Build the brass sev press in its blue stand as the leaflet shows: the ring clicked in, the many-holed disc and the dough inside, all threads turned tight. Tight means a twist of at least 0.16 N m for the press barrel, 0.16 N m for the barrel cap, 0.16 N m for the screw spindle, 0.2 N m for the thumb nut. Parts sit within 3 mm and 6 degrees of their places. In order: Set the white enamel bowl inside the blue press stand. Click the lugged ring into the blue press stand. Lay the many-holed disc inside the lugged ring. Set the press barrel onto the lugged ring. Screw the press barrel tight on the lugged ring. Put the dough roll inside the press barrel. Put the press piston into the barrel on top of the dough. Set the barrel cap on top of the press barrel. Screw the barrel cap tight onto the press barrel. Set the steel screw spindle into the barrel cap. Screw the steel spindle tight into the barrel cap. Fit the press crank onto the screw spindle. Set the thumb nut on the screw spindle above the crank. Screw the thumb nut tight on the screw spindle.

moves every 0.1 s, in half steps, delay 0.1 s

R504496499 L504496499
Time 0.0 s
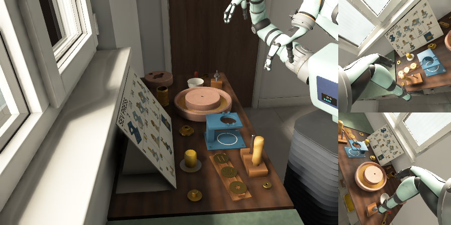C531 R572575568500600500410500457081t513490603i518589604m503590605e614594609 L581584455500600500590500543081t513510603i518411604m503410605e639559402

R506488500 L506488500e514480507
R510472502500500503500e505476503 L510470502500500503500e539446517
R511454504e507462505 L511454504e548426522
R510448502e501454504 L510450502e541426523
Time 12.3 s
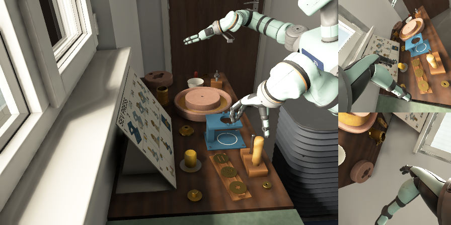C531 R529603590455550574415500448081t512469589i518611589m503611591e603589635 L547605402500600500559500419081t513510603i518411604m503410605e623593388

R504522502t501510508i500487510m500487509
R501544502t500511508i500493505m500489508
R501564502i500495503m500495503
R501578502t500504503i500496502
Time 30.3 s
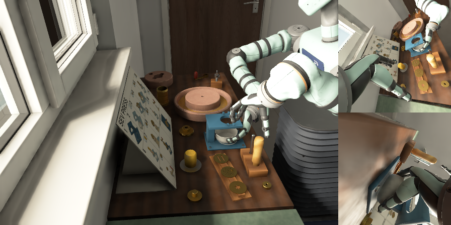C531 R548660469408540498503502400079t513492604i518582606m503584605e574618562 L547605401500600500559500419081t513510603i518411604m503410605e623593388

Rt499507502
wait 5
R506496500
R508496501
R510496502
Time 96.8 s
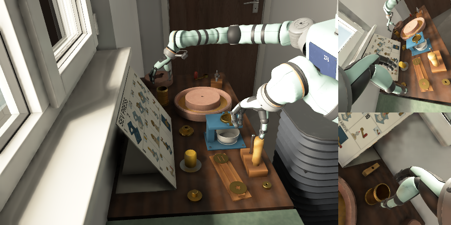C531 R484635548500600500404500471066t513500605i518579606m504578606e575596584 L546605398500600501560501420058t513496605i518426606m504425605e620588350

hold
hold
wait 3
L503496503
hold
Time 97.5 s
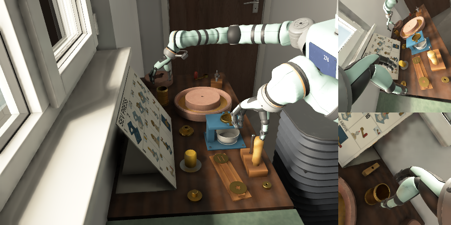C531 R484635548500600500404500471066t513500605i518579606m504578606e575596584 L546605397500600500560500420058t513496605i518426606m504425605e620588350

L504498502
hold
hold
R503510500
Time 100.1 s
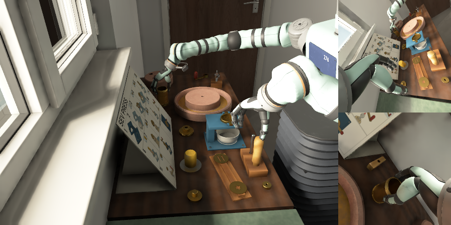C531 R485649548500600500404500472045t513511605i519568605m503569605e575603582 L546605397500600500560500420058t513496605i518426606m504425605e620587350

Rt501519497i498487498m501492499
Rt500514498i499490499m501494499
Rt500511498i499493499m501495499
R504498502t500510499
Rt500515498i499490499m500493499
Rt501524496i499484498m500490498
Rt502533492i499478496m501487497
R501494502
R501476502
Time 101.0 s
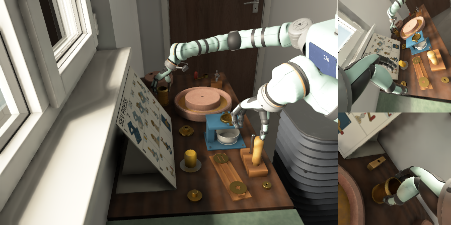C531 R485649548500600500404500472046t513510604i519568605m503568605e576603583 L546605397500600500560500420058t513496605i518426606m504425605e620587350

R503456500t502531492i498480496
R507436496t502529493i498482497m500489498
R514426488500498500500t502526494i498484497m500490498
R520438480500486500500t502523496i499486498m500491499
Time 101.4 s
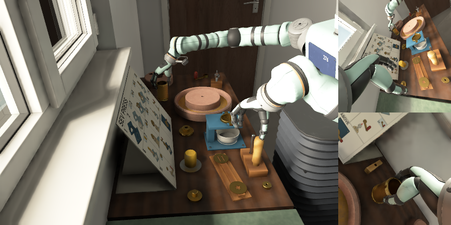C531 R485640547500600500404500472046t512510605i518568605m503568605e575600584 L546605397500600500560500420058t513496605i518426606m504425605e620587350

R526458472500472500500t502521496i499487498
R532474464500466500500t502519497i499488498m501492498
R535480459499464498500t501518497
R538482456499464498500t500517498i499489499
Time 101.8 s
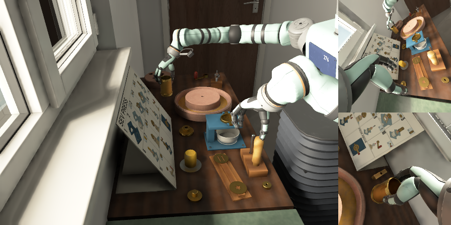C531 R491632540500600500412500453046t513510605i518568605m503568606e576596585 L546605397500600500560500420058t513496605i518426606m504425605e620587350

R540482455500464500500t500519497i499488498
R542482453500464500500t500523496i499486498
R542482453499462498500t501526495i499484498m501491499
R540482455499462498500t501527494i499484497m501490498
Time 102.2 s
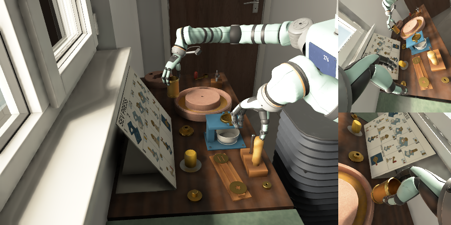C531 R499629530500600501428500431046t513509605i518568605m503568605e576597586 L546605397500600500560500420058t513496605i518426606m504425605e620587350

R540482455499464498500
R540482455500464500500
R540482455500464500500t501526495
R539482453499464498500t501524495i499485498m501491498
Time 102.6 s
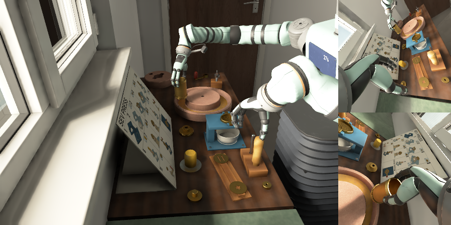C531 R507627520500600501449500414046t513510604i518568605m503568606e575597584 L546605397500600500560500420058t513496605i518426606m504425605e620587350

R540482455499464498500t501523496i499486498
R540482455500464500500t501522496i499487498m501492498
R538482456500464500500t501521496
R538482456499464498500t501520497i499488499
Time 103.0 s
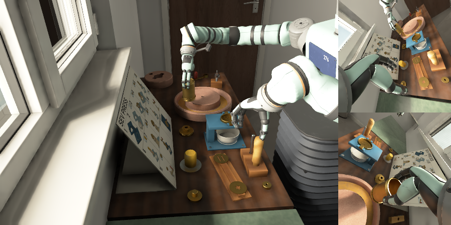C531 R515624510500600501474501403046t513510605i518568605m503568606e573597580 L546605397500600500560500420058t513496605i518426606m504425605e620587350

R541482456499464498500
R541482456500464500500i499487498
R538482456500464500500t501522496i499486498
R538482456499464498500t501524495i499485497m501491498
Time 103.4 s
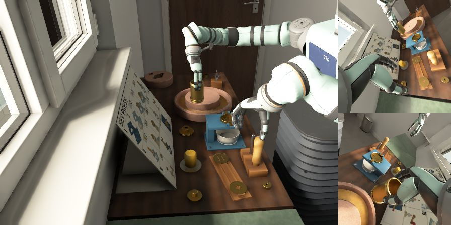C531 R523621500500600501502501400046t513509605i518568605m503568605e569596574 L546605397500600500560500420058t513496605i518426606m504425605e620587350

R540480457499464498500t501525495
R540482457500464500500t501526495i499484497m501490498
R538482456498464501500
R540482455500464500500t501525495
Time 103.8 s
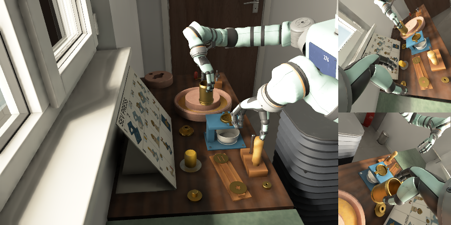C531 R531618490500600500529500404046t512510604i518568605m503568605e566595567 L546605397500600500560500420058t513496605i518426606m504425605e620587350

R541482456500464500500i499485498m501491498
R540482457500464500500t501524496
R540482457499466498500
R540480457499466498500t501523496i499486498
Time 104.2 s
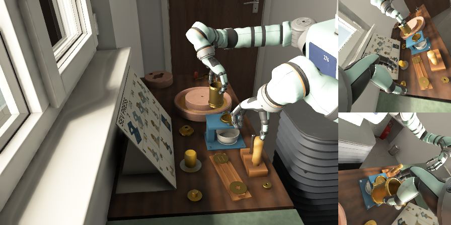C531 R539615480500600500554500416046t512510605i518568605m503568605e563593557 L546605397500600500560500420058t513496605i518426606m504425605e620587350

R538482459500466500500
R535492461500468500500
R529502469498472501500
R518516484498484501500
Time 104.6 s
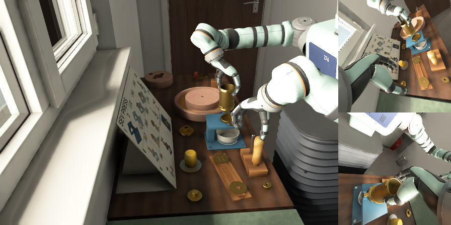C531 R547613470500600500574500432046t512509605i518568605m503568605e561590546 L546605397500600500560500420058t513496605i518426606m504425605e620587350

R509524498
R504516502
L503496503
hold
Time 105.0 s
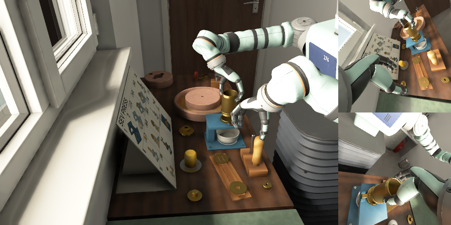C531 R548618469500600500577500436046t512509605i518568605m503568605e561593543 L546605397500600500560500420058t513496605i518426606m504425605e620587350

hold
hold
hold
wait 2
R504506505
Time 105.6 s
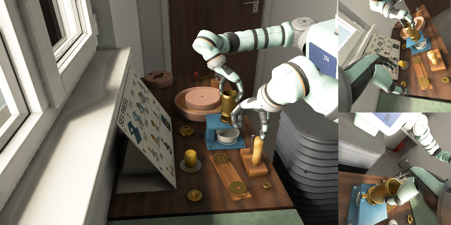C531 R548618469500600500576500435046t512509605i518568605m503568605e561593543 L546605397500600500560500420058t513496605i518426606m504425605e620587350

R504516505502500499500
R503514503
R503510503
R504508502
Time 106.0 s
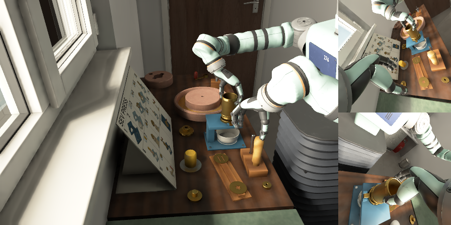C531 R548621469500600501576500435046t512509605i518568605m503568605e561595543 L546605397500600500560500420058t513496605i518426606m504425605e620587350

R504506502
R503502503
hold
R501498502
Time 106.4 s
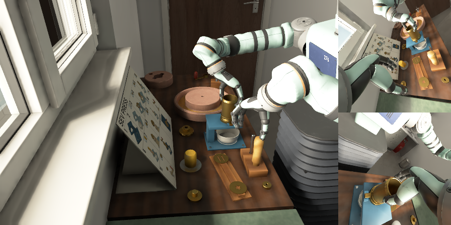C531 R548623469500600500576500435046t512509605i518568605m503568605e561597544 L546605397500600500560500420058t513496605i518426606m504425605e620587350

hold
R501498502498504501500
R501498502498524501500
R501498502500550500500
R501498502500574500500
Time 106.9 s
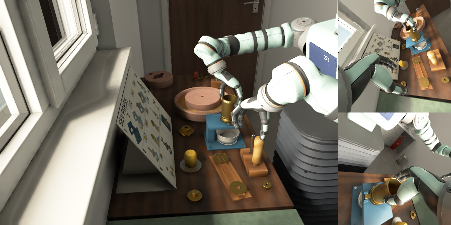C531 R548623469500600500567500426046t513509605i518568605m503568605e562598546 L546605397500600500560500420058t513496605i518426606m504425605e620588350

R501498502500588500500
R501498502500594500500
R501498502500598500500
R501498502500598500500
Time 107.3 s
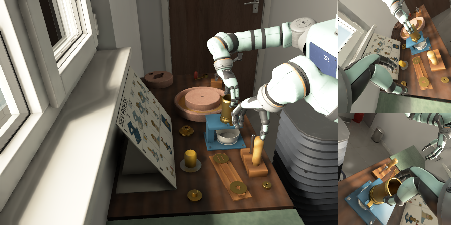C531 R548623469500600501507501400046t513510605i518568605m503568605e564598558 L546605397500600500560500420058t513496605i518426606m504425605e620588350

R501498502498596501500e499470514
R501498502498596501500
R500498503500596500500
R500498503500596500500t502524496
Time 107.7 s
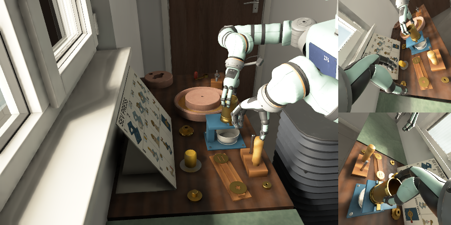C531 R548623468501600500439500421046t512510604i518568605m503568605e564591561 L546605397500600500560500420058t513496605i518426606m504425605e620588350

R501498502500596500500
R501496502500598500500
R500496503500596500500
R500498503500592500500
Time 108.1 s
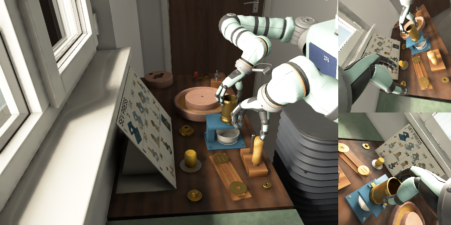C531 R548623468501600500402501482046t513509605i518568605m503568605e561576550 L546605397500600500560500420058t513496605i518426606m504425605e620588350

R501498502503582500500t501519497i499489498m500493499
R503498503501550502500t500507500i500496500m500498500
R503498503500516500500t500499500i500501500m500501500
Rt500499500i500501500m500501500
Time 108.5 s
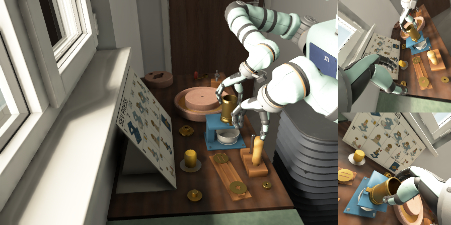C531 R548623468500600500405500530048t513509605i518569605m503569606e564561534 L546605397500600500560500420058t513496605i518426606m504425605e620588350

Rt500498500i500502500m500502500
R504498502t500498500i500502500m500503500
R504496502500496500500t500495500i500505500m500505500e495514504
R504496502500472500500t500497500
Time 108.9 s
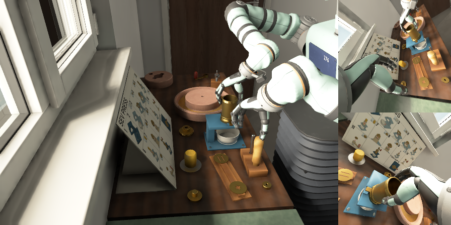C531 R548624469501600500404500529053t513506605i518571605m503571605e564561534 L546605397500600500560500420058t513496605i518426606m504425605e620588350

R501498502498444501500t500499500i499502500m500502500
R503498503497420500500
R504498505499402498500
R504498505500396500500t500501500
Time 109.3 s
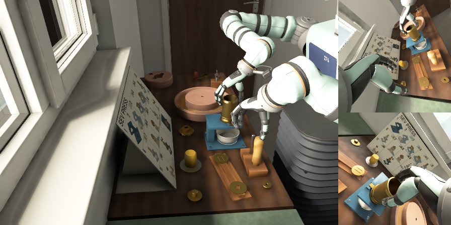C531 R548624468501600500402501482058t513504605i517574605m503574605e562572545 L546605397500600500560500420058t513496605i518426606m504425605e620588350

R503498503498394501500
R501498502497394500500
R500498503497394500500e513566536
R500498503497394500500
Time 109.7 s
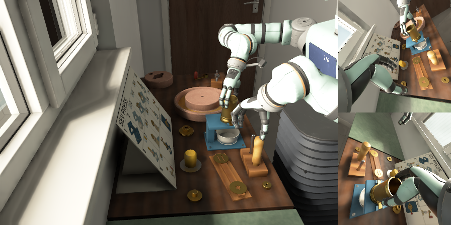C531 R548624469501600502444502417057t513504605i517574605m503574605e563589560 L546605397500600500560500420058t513496605i518426606m504425605e620588350

R501496504497394500500
R503496503499394498500e497532466
R501496502499394498500t500502500i500498500m500497500
R501498502499398498500t500504500i500495500m500495500
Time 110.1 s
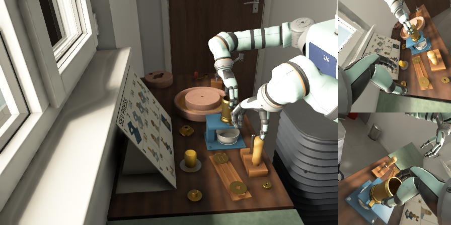C531 R548624469500600501521501402057t513505605i517574605m503574605e564598559 L546605397500600500560500420058t513496605i518426606m504425605e620588350

R503498500499410498500t500504500m500495500
R503496500500446500500t500504500i501500500m500499500
R503496503500486500500t500503500i500498500m501499500
R503496503500524500500t501516498i500490499m501495499
